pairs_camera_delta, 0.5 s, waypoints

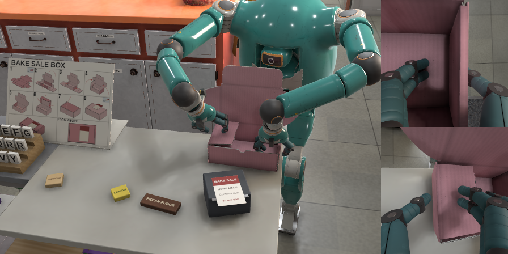R 81 4 1336, 42 41 81, 90 -13 -41, 45, tips 0 -31 146, 12 31 147, -12 30 147. L 276 82 1325, 19 54 82, 95 11 -29, 52, tips 0 35 146, 12 -33 147, -12 -34 147. Base. Camera 1600, -5 -83 -55

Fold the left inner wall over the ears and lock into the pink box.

R: position x=+9 y=+14 z=+21 rotation rx=+12.0 ry=-8.9 rz=+9.8 grip=+1 thumb thumb_x=+0 thumb_y=+0 thumb_z=+0 index index_x=+0 index_y=+0 index_z=+0 middle middle_x=+0 middle_y=+1 middle_z=+1 | L: position x=+0 y=+7 z=+6 rotation rx=+0.2 ry=+0.6 rz=-1.1 grip=+10 index index_x=+0 index_y=+0 index_z=+0 middle middle_x=+0 middle_y=-18 middle_z=+2 | base forward=+0 left=+0 turn_left=+0.0
